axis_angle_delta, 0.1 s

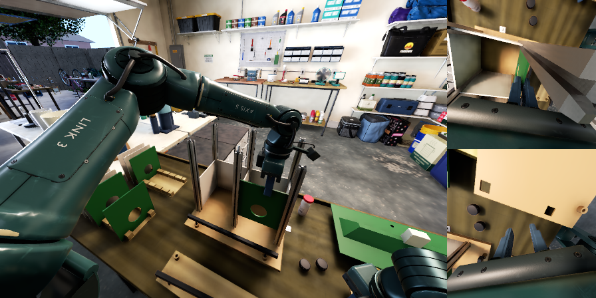R 284 -206 109, 1 0 -100, -89 -46 -1, 34. L 455 9 245, -9 1 -100, -99 10 9, 6. Base. Head 19 31. Camera 114 30 572, 81 28 -51, 33 -94 0

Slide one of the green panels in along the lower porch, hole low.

right position: 0.0 0.0 0.0
left position: 0.0 0.0 -4.8; rotation: -0.07 0.99 -0.10 0.3; gripper: 2.0
base: 0.0 0.0 0.0
